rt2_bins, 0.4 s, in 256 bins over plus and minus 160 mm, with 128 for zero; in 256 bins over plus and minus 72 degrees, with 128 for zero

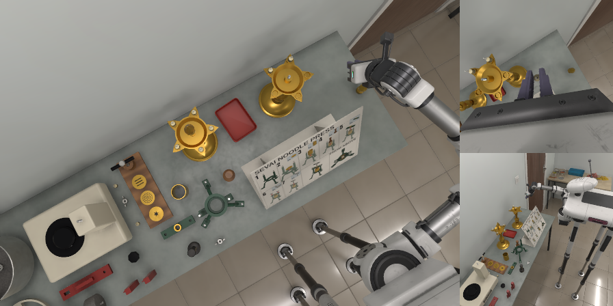R 761 -252 1131, 50 -13 -86, -31 -95 -3, 13. Base. Camera 628 242 2056, 9 -5 -99, -49 -87 0

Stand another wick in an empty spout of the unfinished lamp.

0 128 128 128 128 128 128 235 143 177 128
